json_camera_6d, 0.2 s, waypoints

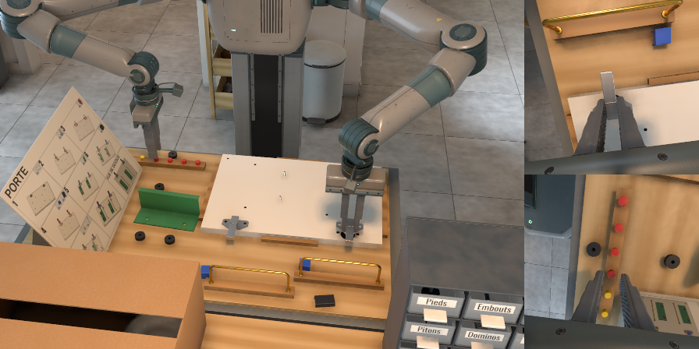R -300 -69 1745, 1 76 64, -13 64 -76, 27. L 210 121 1499, 1 76 65, -99 -8 11, 17. Base. Camera 1935, -1 -76 -65
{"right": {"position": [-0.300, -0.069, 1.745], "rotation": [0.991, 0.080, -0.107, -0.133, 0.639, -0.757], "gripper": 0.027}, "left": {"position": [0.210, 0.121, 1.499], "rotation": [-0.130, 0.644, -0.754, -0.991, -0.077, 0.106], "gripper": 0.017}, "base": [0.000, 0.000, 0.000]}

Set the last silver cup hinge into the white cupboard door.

{"right": {"position": [-0.300, -0.069, 1.745], "rotation": [0.991, 0.082, -0.106, -0.134, 0.639, -0.758], "gripper": 0.027}, "left": {"position": [0.210, 0.128, 1.506], "rotation": [-0.130, 0.644, -0.754, -0.991, -0.076, 0.106], "gripper": 0.000}, "base": [0.000, 0.000, 0.000]}
